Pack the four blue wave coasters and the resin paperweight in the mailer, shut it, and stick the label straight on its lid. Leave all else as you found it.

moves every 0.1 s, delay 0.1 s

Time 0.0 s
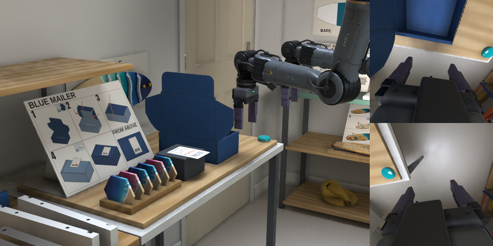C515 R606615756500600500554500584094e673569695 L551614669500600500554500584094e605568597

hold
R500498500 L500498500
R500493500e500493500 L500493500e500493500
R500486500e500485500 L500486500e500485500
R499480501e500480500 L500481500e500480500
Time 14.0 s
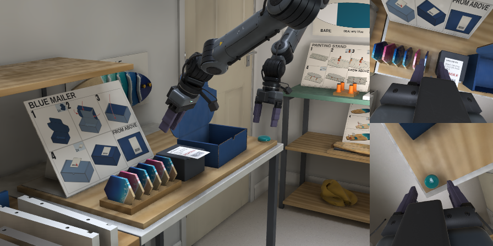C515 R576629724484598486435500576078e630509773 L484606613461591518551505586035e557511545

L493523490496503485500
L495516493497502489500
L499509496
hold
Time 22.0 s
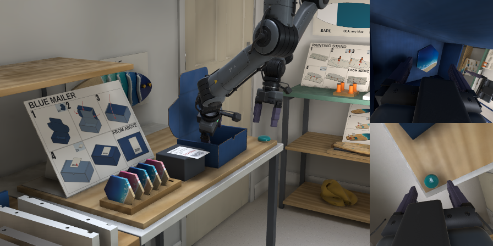C515 R576629724484598486435500576078e630509773 L523627681507576564540439568093e559533588

L484463468496500502500
L480475456494500504500
L478489449492501505500
L476499446490501506497
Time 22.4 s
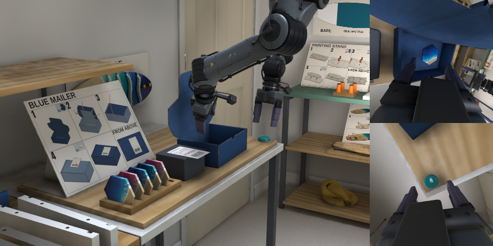C515 R576629724484598486435500576078e630509773 L516611667504580560542444572075e561529573

L474503445490501506500
L473504445490501506494
L471503446489501506500
L468503448489500506491
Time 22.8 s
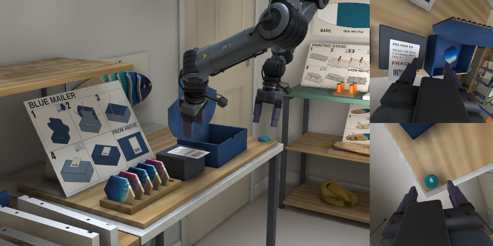C515 R576629724484598486435500576078e630509773 L505612642498588547548459578066e558523561

L466503449489501507500
L466503449489501507489
L465502450490501506500
L465502451490501506492
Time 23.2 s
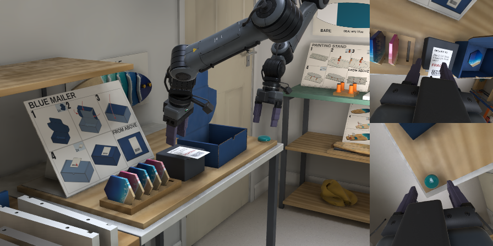C515 R576629724484598486435500576078e630509773 L490613619489594532552478583046e553517554

L467502455490500506500
L470502460491500505496
L477501469493500504500
L484500479495500503500
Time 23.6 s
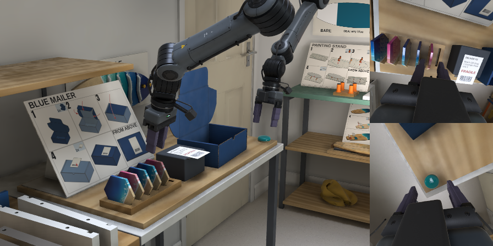C515 R576629724484598486435500576078e631509773 L475614599481597518554495584034e547513550

L494501489
L498500497499500501500
hold
hold
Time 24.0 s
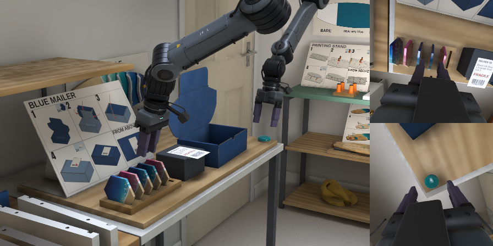C515 R576629724484598486435500576078e631509773 L471614593478597514554500584034e545512549

L500510500500500500497
L501519500500500500490
L501522501
L500522501500500500484
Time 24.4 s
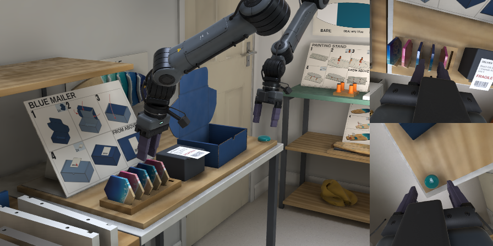C515 R576629724484598486435500576078e630509773 L471618593478597514554500584034e545514551

L500520500
L500516500
L500509499
L500503500
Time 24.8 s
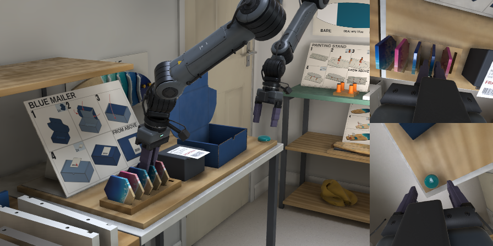C515 R576629724484598486435500576078e631509773 L471627593478597514554500584018e544517556

hold
L500500500500500500482
hold
hold
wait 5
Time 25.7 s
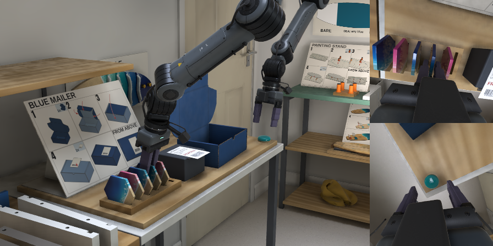C515 R576629724484598486435500576078e630509773 L471628593478597514554500584018e543517556

hold
hold
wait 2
L500486500
L500471500e503488482
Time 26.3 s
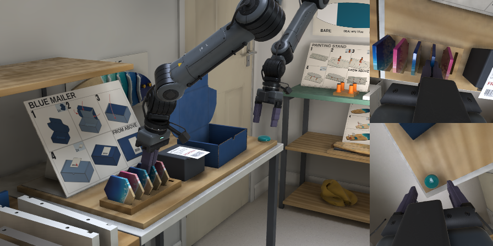C515 R576629724484598486435500576078e630509773 L471628593478597514554500584007e543517556

L500459499
L501451502501500500500
L508450511503500498500
L516456522505500497500
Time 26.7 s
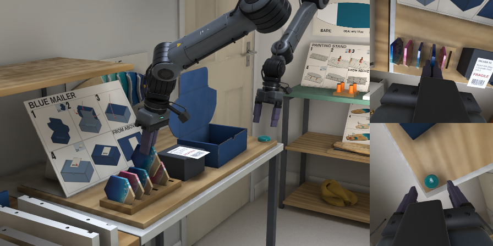C515 R576629724484598486435500576078e631509773 L471610593478597514554500584007e546511547

L525474535508500495500
L533494546510499493500
L536504552511499493500
L537506551511500493500
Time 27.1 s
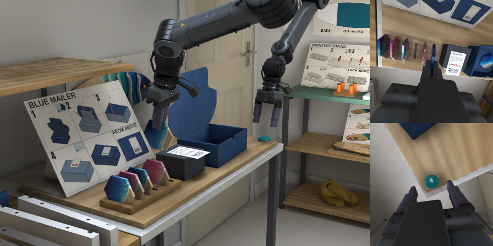C515 R576629724484598486435500576078e631509773 L482598608484596524553487584007e549510545

L536506550512500493500
L534505551512499493500
L532505552511499493500
L531506553511499494500
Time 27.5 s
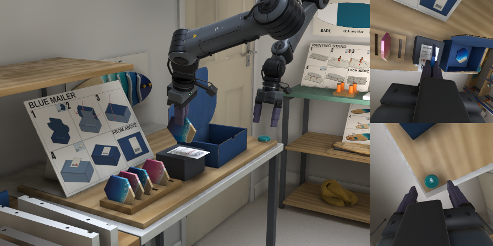C515 R576629724484598486435500576078e631509773 L498601630494591541549467581007e554517552

L528506554511499494500
L526505554511499493500
L522503551510500494500
L519503546509500495500
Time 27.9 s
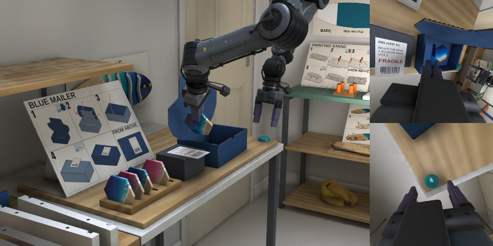C515 R576629724484598486435500576078e631509773 L510604655502583555544449574007e559525564

L515503535507499496500
L510502524505499497500
L505501511
L501500503
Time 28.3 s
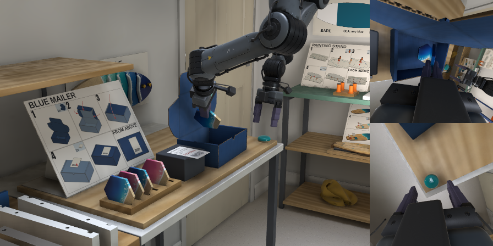C515 R576629724484598486435500576078e631509773 L517605671507576564540439568007e561529573

hold
hold
L504510507
L508522515
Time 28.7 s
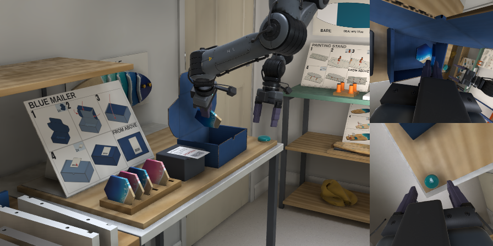C515 R576629724484598486435500576078e631509773 L518605672507576564540439568007e561529574

L511529520
L512532520
L511530518
L509525515
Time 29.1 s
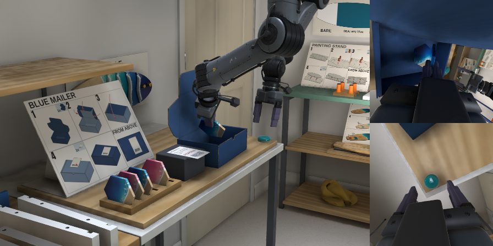C515 R576629724484598486435500576078e631509773 L522617680507576565540438568007e561532582

L506520511
L506516508500500500540
L503508504500500500540
L500502501500500500540
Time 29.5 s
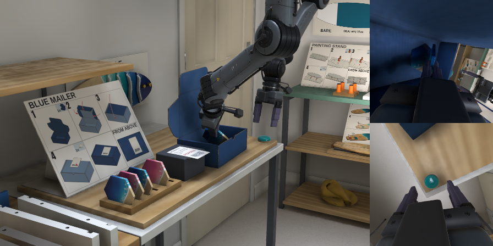C515 R576629724484598486435500576078e631509773 L525627685507576565540438568007e560534590

L499500500500500500540
L500500500500500500540
L501500500500500500540
L500500499500500500540
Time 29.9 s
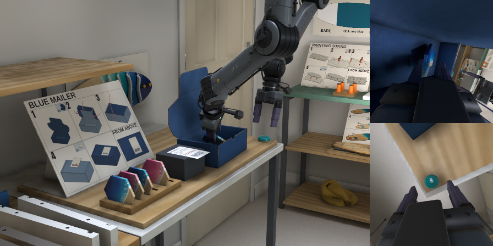C515 R576629724484598486435500576078e631509773 L525627686507576565540438568047e560534591

L500500499500500500534
hold
hold
L500501500
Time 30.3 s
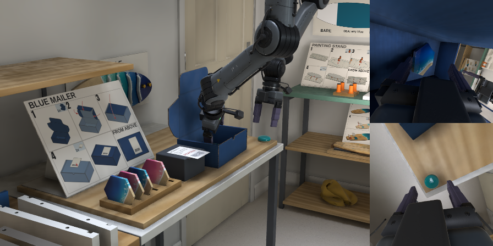C515 R576629724484598486435500576078e631509773 L525627685507576565540438568094e560534591

L498507498
L496511494
L494507490
L493501487
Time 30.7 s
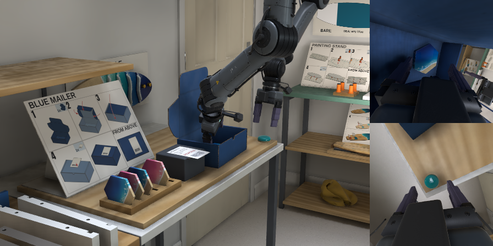C515 R576629724484598486435500576078e631509773 L524630684507576565540438568094e559534591

L495499491
hold
hold
hold
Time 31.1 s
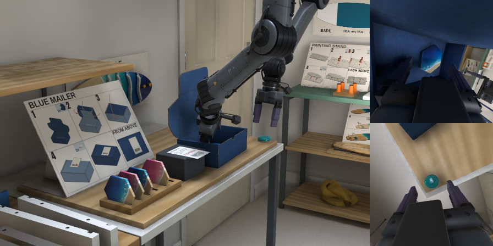C515 R576629724484598486435500576078e631509773 L523630681507576565540438568094e558534589

L497487495500500500494
L494473490500500500484
L490463481499500500500
L486458473498500501481
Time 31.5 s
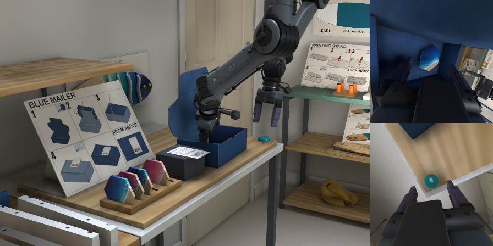C515 R576629724484598486435500576078e631509773 L521624679507576565540438568094e559533585

L482468461495500503500
L478483450493501504490
L475495444491501505500
L473501442490501506496
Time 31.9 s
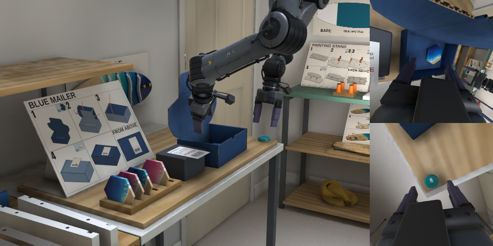C515 R576629724484598486435500576078e631509773 L514611662504581559542445572074e560528570

L473503443490501506500
L471503444490501506493
L468503445490501506500
L465503446490500506491
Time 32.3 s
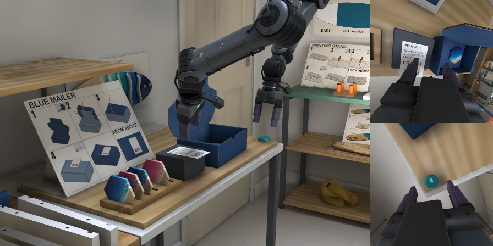C515 R576629724484598486435500576078e631509773 L501611636497589546548461579063e556521558

L463503447490500506500
L463503448490501506491
L464503449490501506500
L464502449490501506492
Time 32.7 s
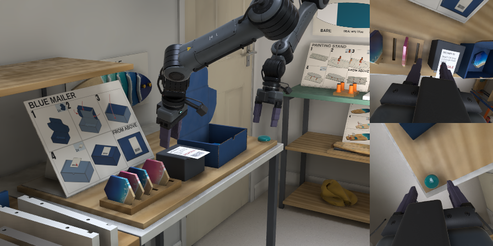C515 R576629724484598486435500576078e631509773 L485613612489594532551478583045e550516552

L466502451490501506500
L468501456491500506497
L476501466493500504500
L484501477495500503500
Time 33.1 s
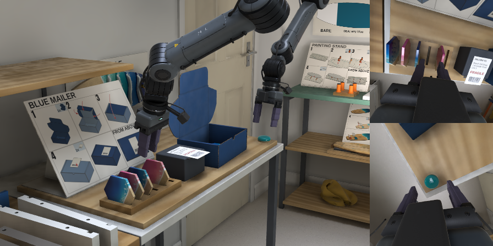C515 R576629724484598486435500576078e631509773 L470614591481596519554495584034e544512549

L492501489
L498500497
hold
hold
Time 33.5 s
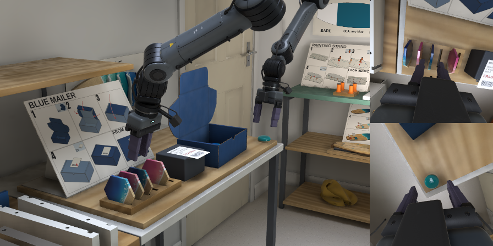C515 R576629724484598486435500576078e631509773 L466614585478597514554500584034e542511548

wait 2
L500510500500500500497
L501519500500500500490
L501523501
L500522500500500500485
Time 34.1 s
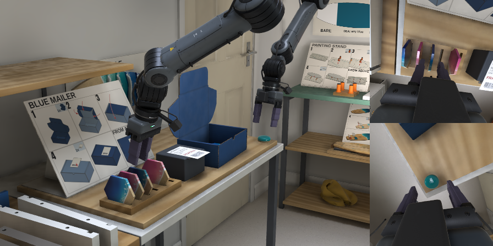C515 R576629724484598486435500576078e631509773 L466618585478597514554500584033e542512550

L500519500
L500516500
L499509500
hold
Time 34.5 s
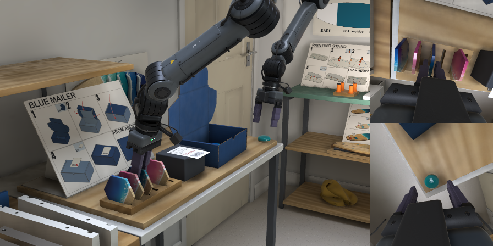C515 R576629724484598486435500576078e631509773 L466627585478597514554499584018e540516556

hold
L501500500499500500482
hold
L500500500
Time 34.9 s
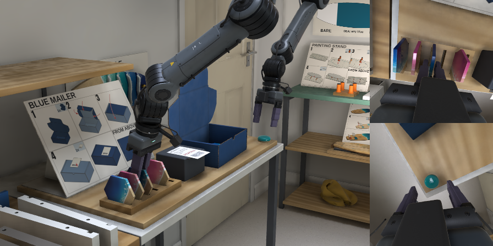C515 R576629724484598486435500576078e631509773 L466628585478597514554500584018e540516556

hold
hold
hold
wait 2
L500487500
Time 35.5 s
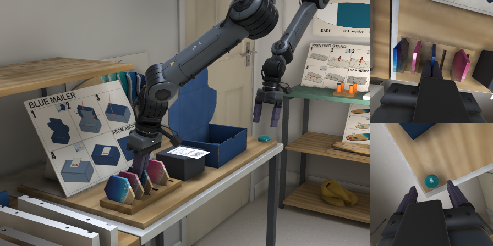C515 R576629724484598486435500576078e631509773 L466628585478597514554500584007e539516556

L500473500e504487482
L500460499
L501451502501500500500
L506450510503500499500
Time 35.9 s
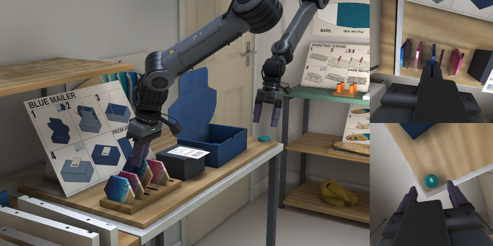C515 R576629724484598486435500576078e630509773 L466617585478597513554501584007e541511549

L513455519504500497500
L523473533506500495500
L531491545509500494500
L536502550510499494500
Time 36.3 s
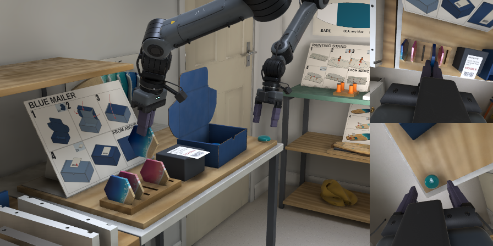C515 R575629724484598486435500576078e630509773 L472598593482597519553494584007e544505542

L535505550510499494500
L534506549510499494500
L534505549510500494500
L534505550510500494500
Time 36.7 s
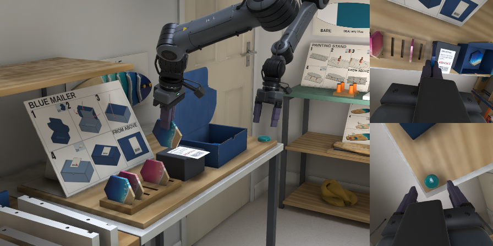C515 R576629724484598486435500576078e630509773 L487600615490594533551477583007e550512547

L533505550510499494500
L531505551510499494500
L530505552510499494500
L527504553510499495500
